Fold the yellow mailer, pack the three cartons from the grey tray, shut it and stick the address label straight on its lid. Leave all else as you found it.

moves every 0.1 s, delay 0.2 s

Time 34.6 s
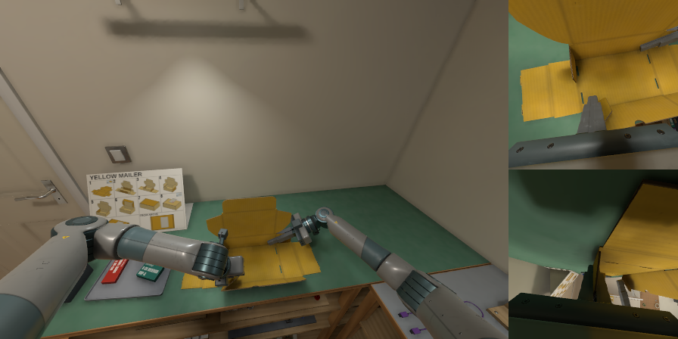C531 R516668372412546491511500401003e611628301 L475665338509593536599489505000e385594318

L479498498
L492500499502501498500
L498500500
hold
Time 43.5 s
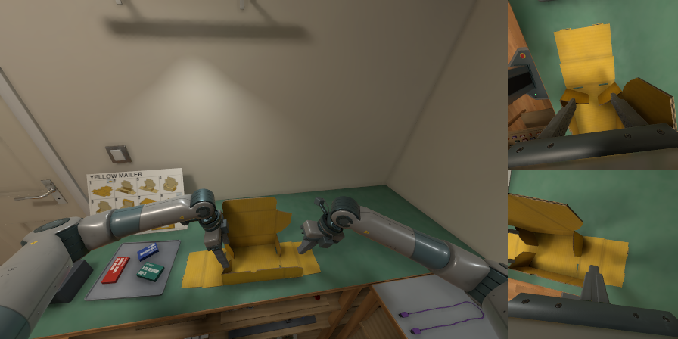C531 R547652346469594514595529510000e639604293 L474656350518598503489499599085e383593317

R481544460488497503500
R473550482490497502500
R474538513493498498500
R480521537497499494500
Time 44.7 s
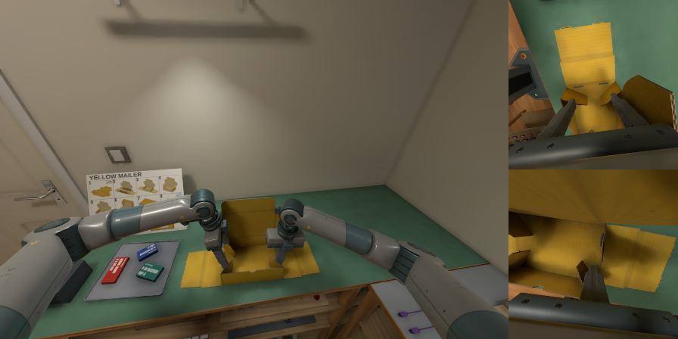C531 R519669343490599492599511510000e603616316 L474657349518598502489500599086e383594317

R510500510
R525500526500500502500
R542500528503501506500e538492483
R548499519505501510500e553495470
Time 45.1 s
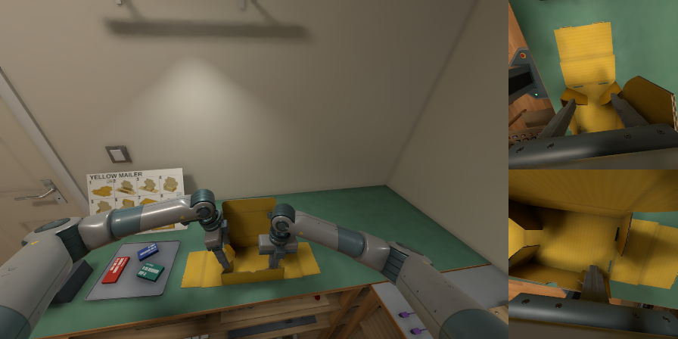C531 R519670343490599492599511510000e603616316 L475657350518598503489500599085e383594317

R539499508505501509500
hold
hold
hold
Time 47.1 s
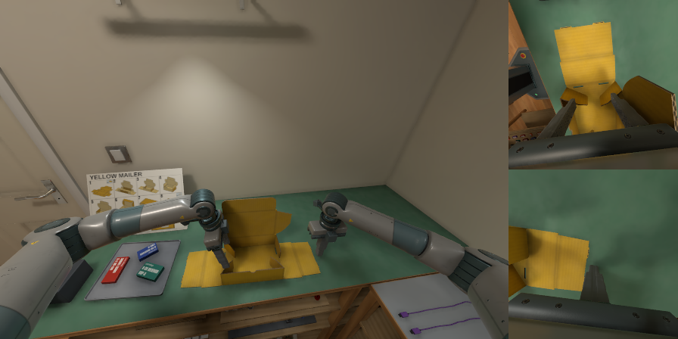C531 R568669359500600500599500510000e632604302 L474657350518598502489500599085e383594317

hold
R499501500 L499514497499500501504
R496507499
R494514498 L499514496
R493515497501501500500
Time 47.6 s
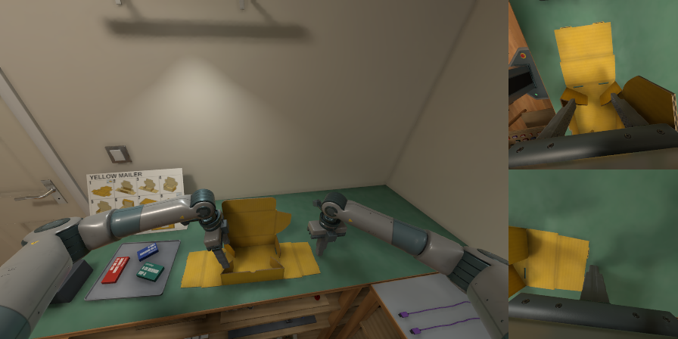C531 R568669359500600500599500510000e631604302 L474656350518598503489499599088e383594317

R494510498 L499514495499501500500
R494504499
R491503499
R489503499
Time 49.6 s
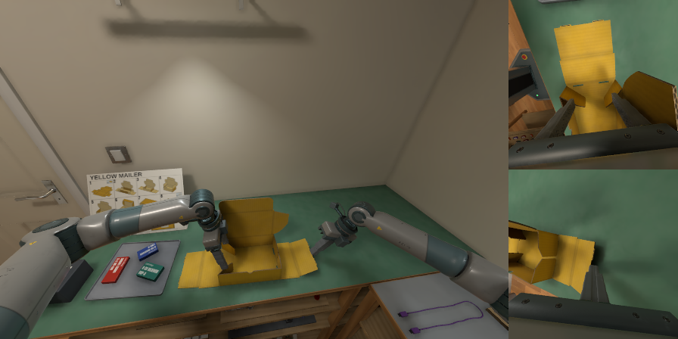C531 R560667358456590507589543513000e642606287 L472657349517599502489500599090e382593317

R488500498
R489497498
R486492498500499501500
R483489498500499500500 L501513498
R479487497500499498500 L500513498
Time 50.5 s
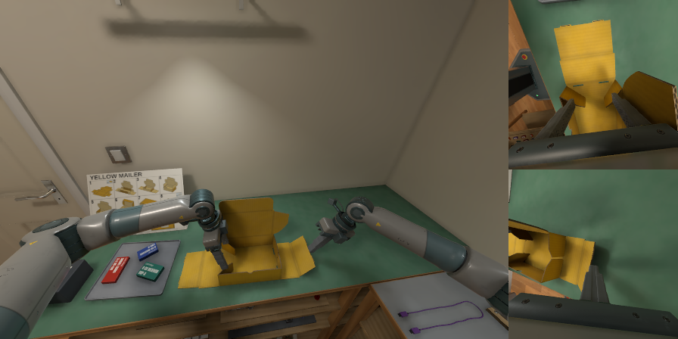C531 R556660358459591508591540514000e640605291 L473657349517599502489500599090e382593317

R488493499500501496500
R503492500500501497500
R516491501501500497500 L498513498500500501500
R529499503501500497500
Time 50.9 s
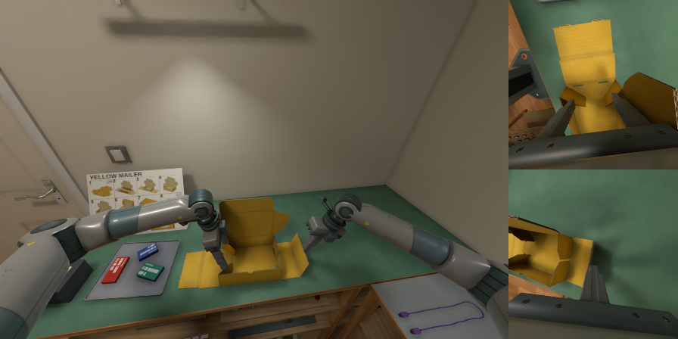C531 R550659357465593508593534513000e637605295 L473657349518598502489500599090e382593316

R535511504500500497500
R533526503500501497500
R524535502
R509534500500500498500
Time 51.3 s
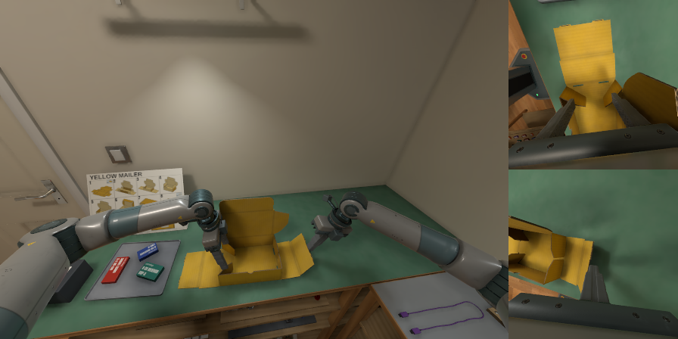C531 R559660358468594509594531513000e641603291 L473657349518598502489500599089e382593316

R494525500
R484514499e489514504
R481506498
R486502498
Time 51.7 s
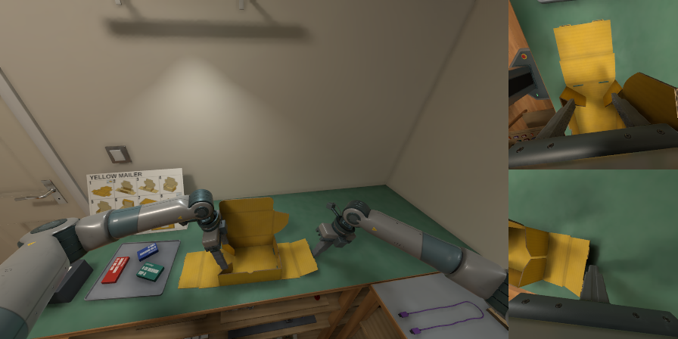C531 R562670358469595508595529513000e640607290 L473657349518598502489500599089e382593316

hold
hold
hold
R492498498499498507500
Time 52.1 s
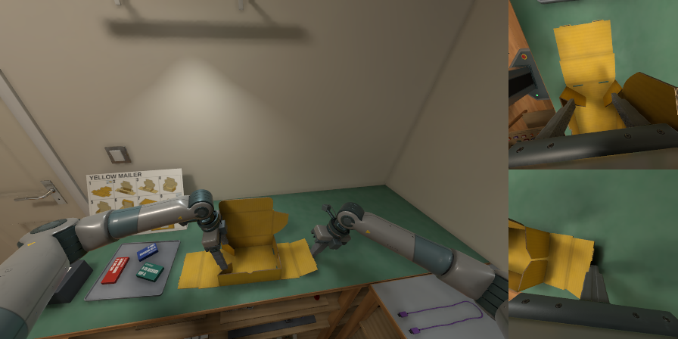C531 R559671358470595509595528513000e638608291 L472657349517598502489500599089e381594316

R491494498498498514500
R488490498498497519500
R485489498498497518500
R484491499499498513500
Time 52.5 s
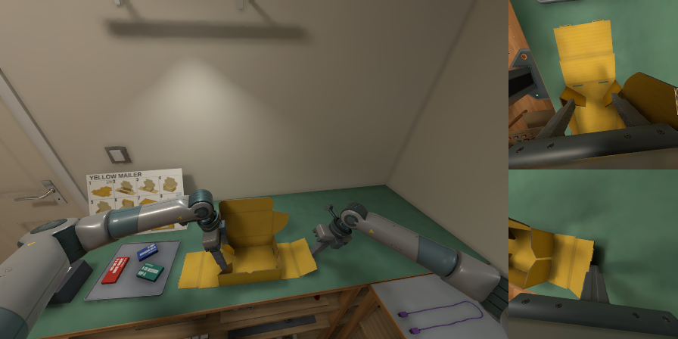C531 R558669357459591507591540514000e640608288 L473657349518598502489500599089e382594316

R482497499
R480502498500500501500
R481505498500501497500
R487503499501501496500
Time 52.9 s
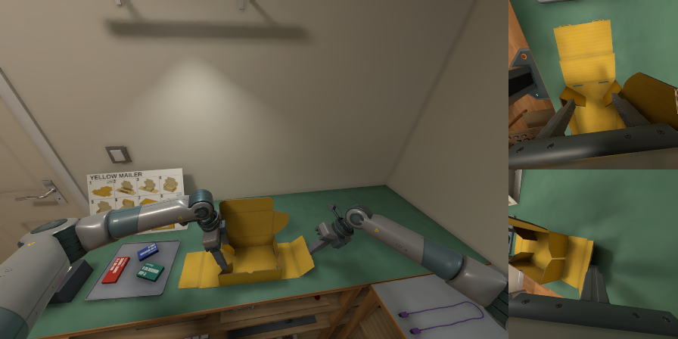C531 R552667357449586506586550515000e640610287 L473657349518598502489500599089e382594316

hold
R497500500
hold
hold
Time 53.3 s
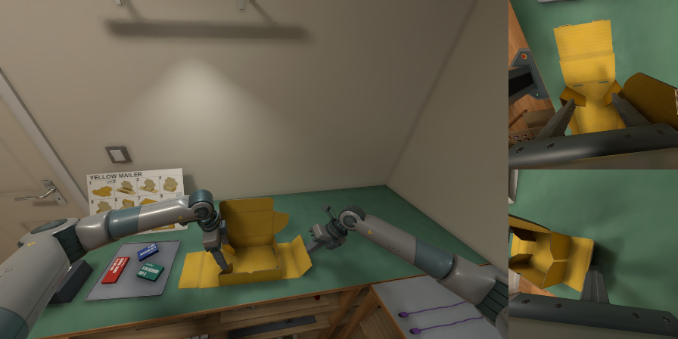C531 R550668357452587507587547514000e638611289 L473657349518598502489500599089e382594316

hold
R494494499500500499514
R490488498500500498526
R487483498499499502500
R481483497499498507525
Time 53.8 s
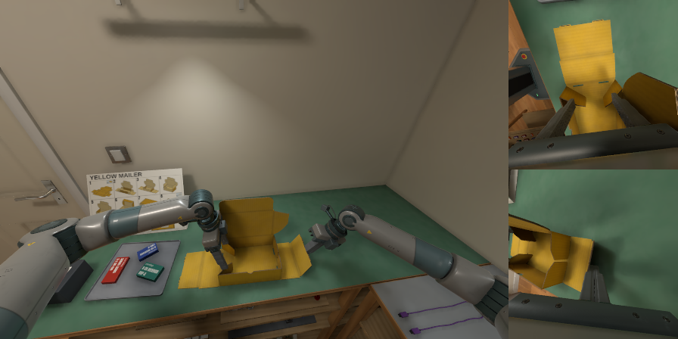C531 R550667357453588507588545514025e638610290 L472657349517598502489500599090e381593316

R484485497499498511500
R483486497499498514520
R480489496499498517500
R475491496498497518513
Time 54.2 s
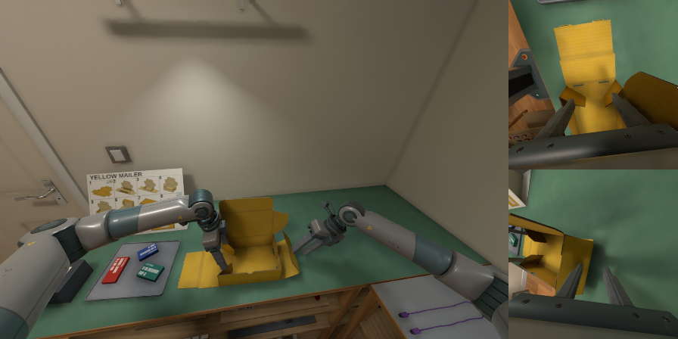C531 R544661356445583505583554515069e638610289 L473657349518598502489500599089e382593316

R470492496498498516500
R467491497499498512496
R467492497
R469494497500500503492
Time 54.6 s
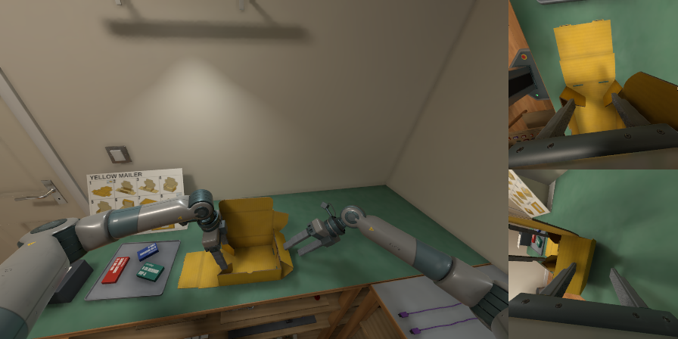C531 R535658355430571502571569516078e636615288 L473657349518598502489500599089e382593316

R470495497500500499500
R470496497500501494490
R472499497501501484500
R475503497502503473500
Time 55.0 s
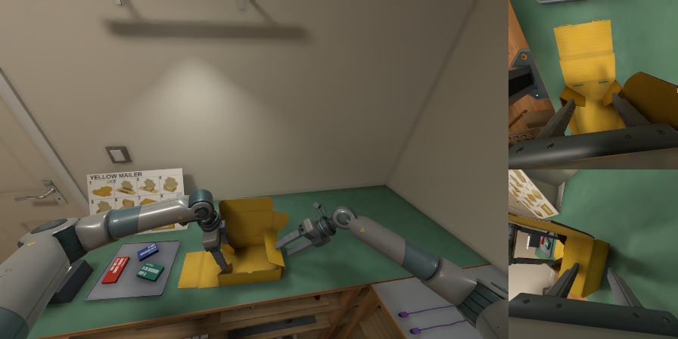C531 R525656354430571502570569516060e631617292 L473657349518598502489500599089e382594316

R481507498504504464500
R488510499505505458493
R496513501505505457500
R502514501504505459493
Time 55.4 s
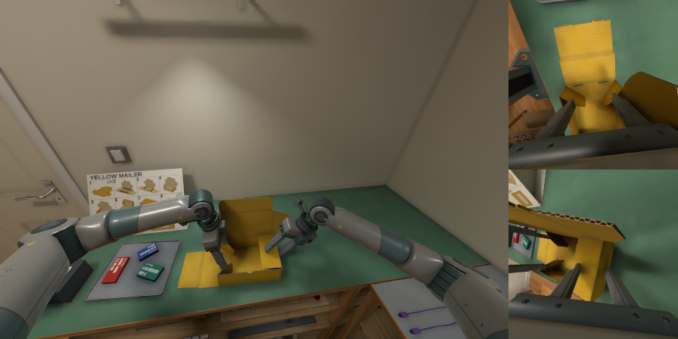C531 R518658353459591507591540514053e619613308 L473657349518598502489500599089e382594316

R506516502501504465500
R508518501497502473490e455488529
R511518501493501483489e474485520 L499512498
R510519501490500492490e490485512 L500510498
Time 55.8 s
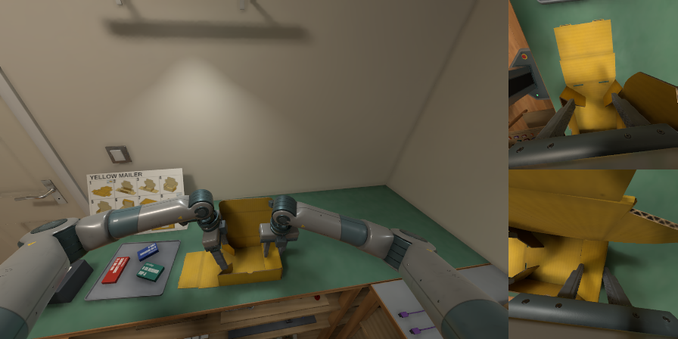C531 R520663353501600510600498510037e600608323 L473657349518598502489500599089e382594316

R510516503489500500484e502490504 L500509498
R509515504488500504490 L500508498
R508513504491500503490
R507511503495500501481 L499508498
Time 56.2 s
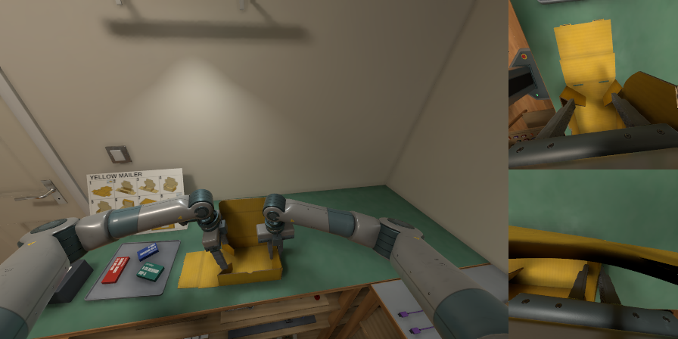C531 R522667354505600498599495510019e598604326 L473657349518598502489500599089e382593317

L499508498
hold
hold
hold
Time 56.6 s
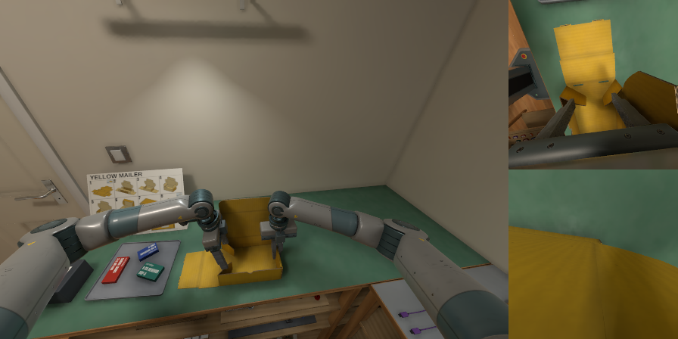C531 R523668355502600494599499510008e600604325 L473656349518598502489500599089e382593316

R503506500
hold
hold
L491508497500501501491
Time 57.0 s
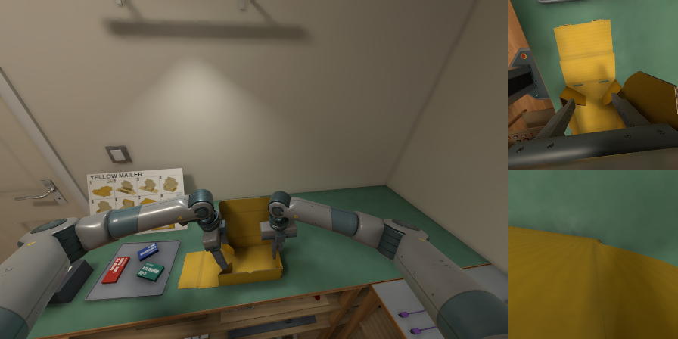C531 R523668355502600494599499510008e600604325 L473656349518598502489500599089e382593316

L485508497500501500489
L481504497
L484497498499500501500
L488487498
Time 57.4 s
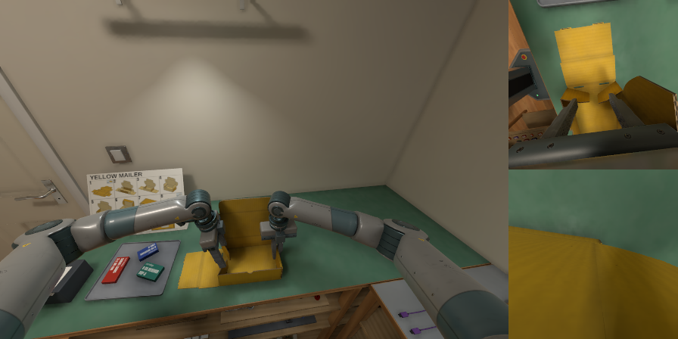C531 R523668355502600494599499511008e599604325 L470656349519598502489500599076e379593314

L497477497501502500488
L515473491508512495500
L533477482515523491486
L549483479521531488500
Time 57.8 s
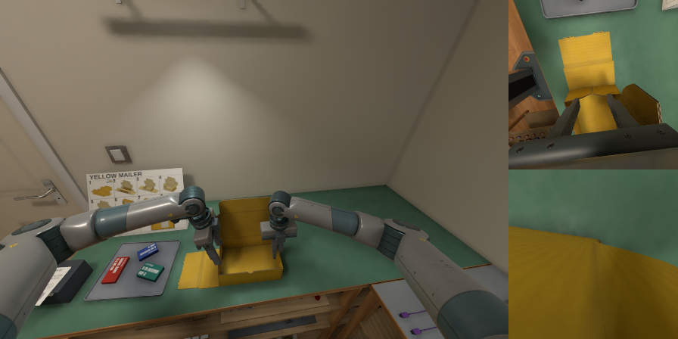C531 R523668354502600494599499511008e600604324 L468650347519598503492498600066e377590313

L559487482524534488481
L567490488526533489500e520515509
L573493493528533490482e529518513
L577497497529531492500e536523515
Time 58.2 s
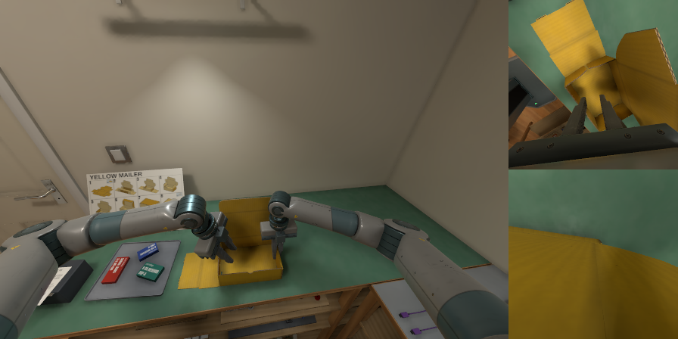C531 R524668354502600494599499511008e600604325 L487646341536591518527471592033e380594314

L578502500531530493492e540526514
L573508501531527494500e541529510
L565512502529524496495e536530505
L547512501522517497500e527525501
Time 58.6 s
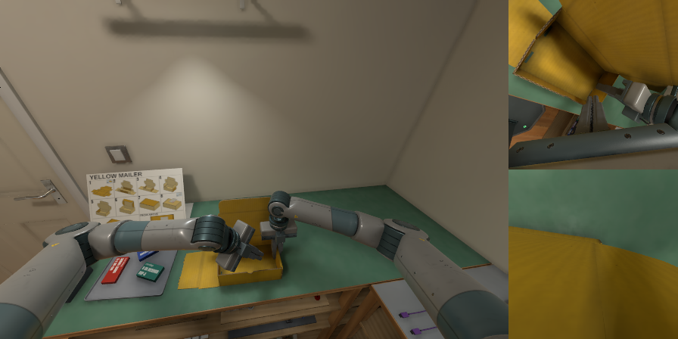C531 R523668354502600494599499511008e600604325 L512646341553579533552440561003e393601319

L529508501514510498500
L513505500507505499500
hold
L501501500
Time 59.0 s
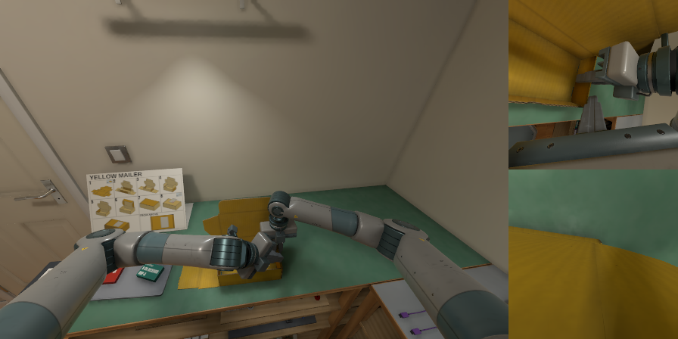C531 R523668354502600494599499511008e600604325 L525649341560570539558429539000e400608320

hold
hold
R501503500500500499500 L500505500500499500500
R499500500500500500500 L500511500
L500515500
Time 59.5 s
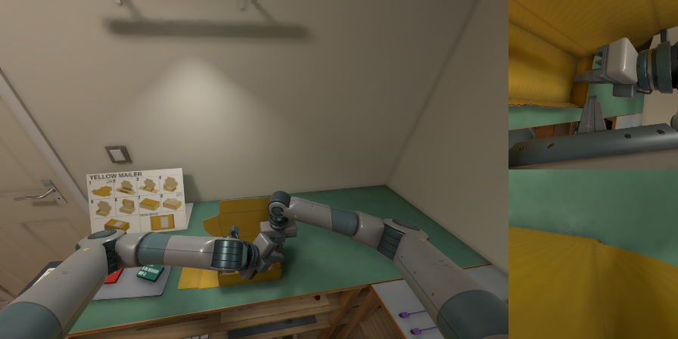C531 R523668354502600494599499511008e600604325 L525649341560570539558428538000e400608319

L500515500
L500515499
R499500499500500500508 L500519499
L500523499
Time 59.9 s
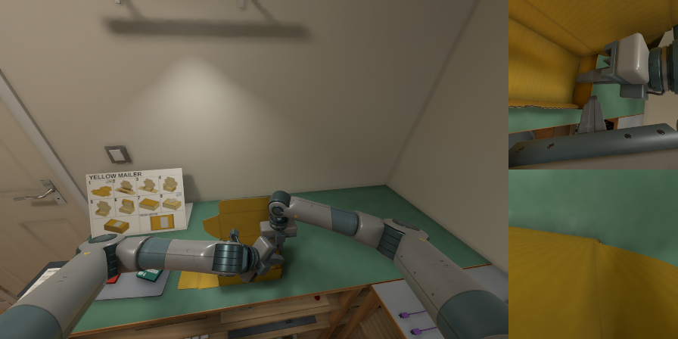C531 R523668354501600494599499511008e600604324 L525653341561569540557427538000e400611317

L500525499
R499500499500500500506 L500526499
R499500499500500500515
L500526500
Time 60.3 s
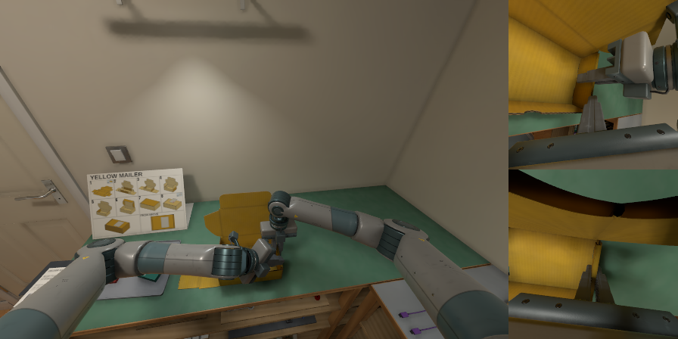C531 R524668355502600494599499511009e600604325 L526654342562566541556425536000e399613316

R500500500500500500487 L499526499497499504500
hold
hold
R499500501500500500500
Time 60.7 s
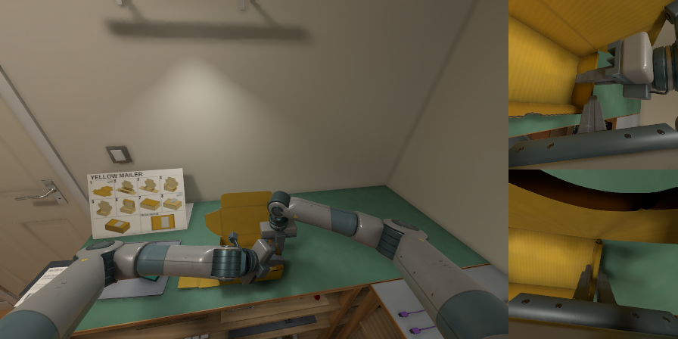C531 R523668355502600494599499511012e600604326 L526654343563565542555424536000e399614316

hold
hold
hold
hold
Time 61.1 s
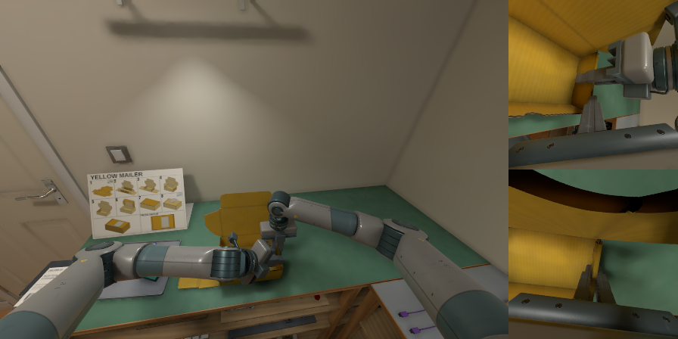C531 R523668355502600494599499511012e600604326 L526654343564565542554424536000e399614316

hold
hold
hold
hold
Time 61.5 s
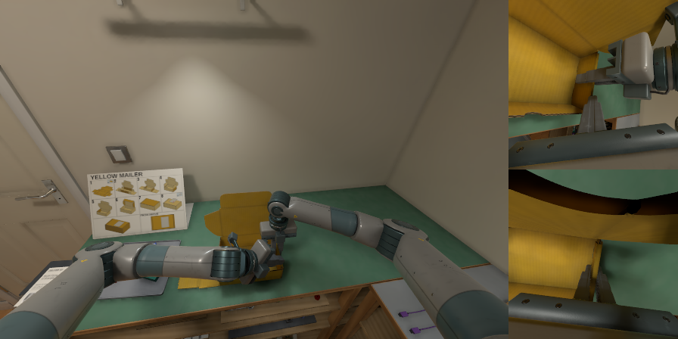C531 R523668355502600494599499511012e600604326 L526654343563565542554424536000e399614316

hold
L499525499
hold
L499524499
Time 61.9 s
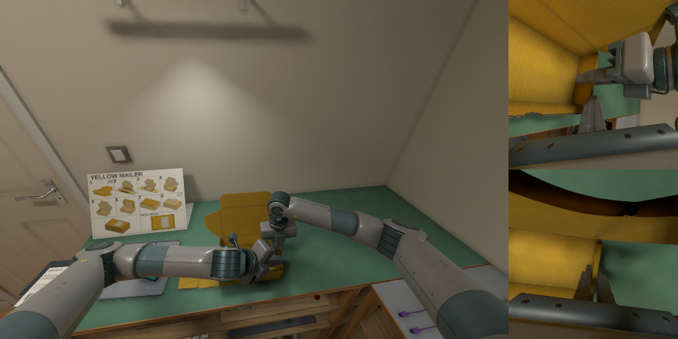C531 R523668355502600494599499511012e600604326 L526654343563565542554424536000e399614316

R500502501500500499500 L499516499
R500505502500500498488 L499505499
L500493499
R500504501500500498500 L495482499497500505500
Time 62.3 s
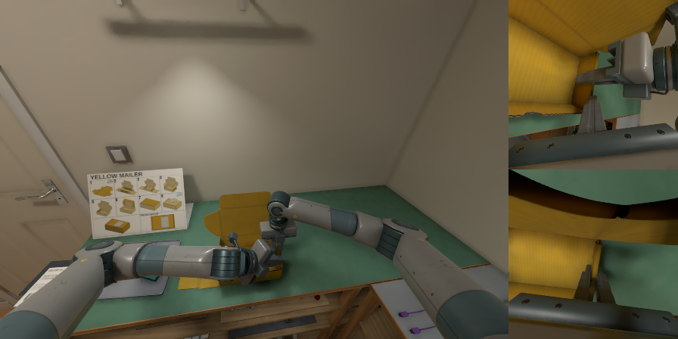C531 R523668355503600494599498511010e599604326 L525654342563566541555425537000e399614316

L471480499497503509500e483461513
R501505499 L442483500497505514500e461446507
R501508499 L420492501496507518500e446437498
R501512499 L413496501495508519500
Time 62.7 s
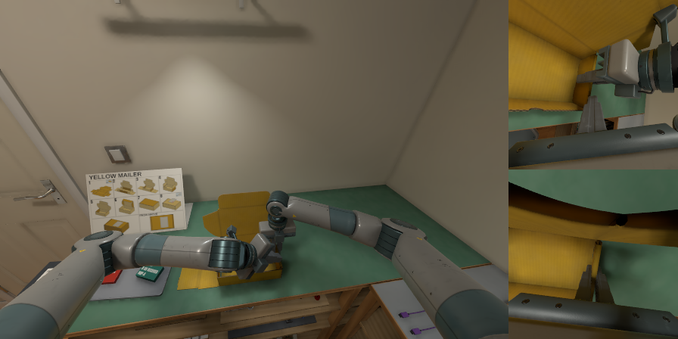C531 R522668355502600494599498512009e598603325 L517648342557573538563432538000e394603319

R501513499 L411498502494509519500
L410502503494510520500
L410505504493510520500
L411509504493511520500e460462474
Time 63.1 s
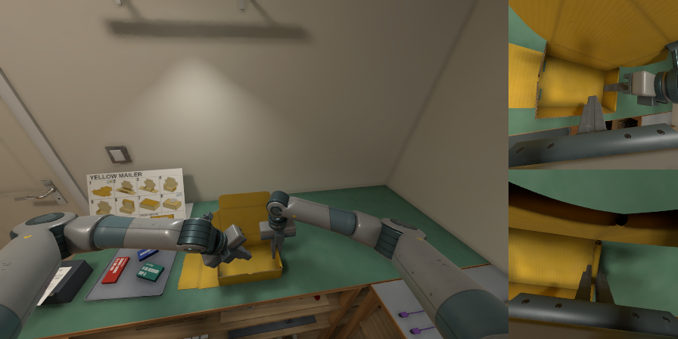C531 R523668356502600494599498512009e599604326 L488648343543586528580450533000e376584315

L412513503492511519500e466468474
L412518503491511519500e472475476
L414526501490511519500
L417533500490512519500
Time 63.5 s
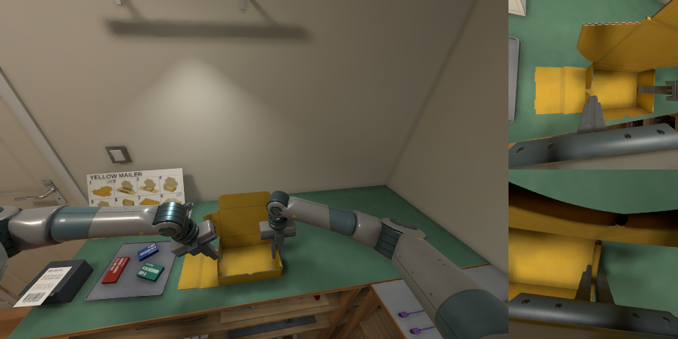C531 R523668356502600494599498512009e599604326 L458652344525595517592471526000e363573305

L426539499491511518500
L437540499492510516500
L455532498494507512500
L472521498496504508500
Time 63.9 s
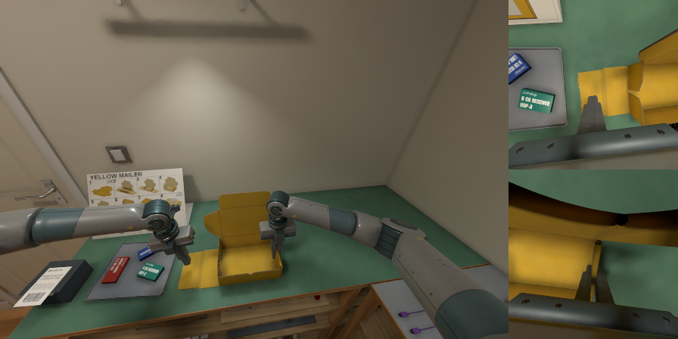C531 R523668356502600494599498512009e599604326 L433664344507600504599493515000e358572300

L487510499
L495504500
hold
hold
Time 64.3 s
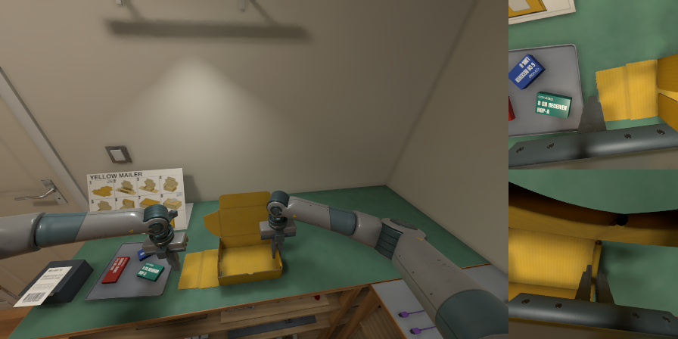C531 R523668356503600494599498512009e599604326 L426669343500600500599500511000e358574300

R501513498499501501500 L500503499501499496500
R501513499499501505500 L501506499502499492500
R501513499499501507500 L502508498504499488500
R501513499499501509500 L504507499507500486500
L507505500508500485500e482503473
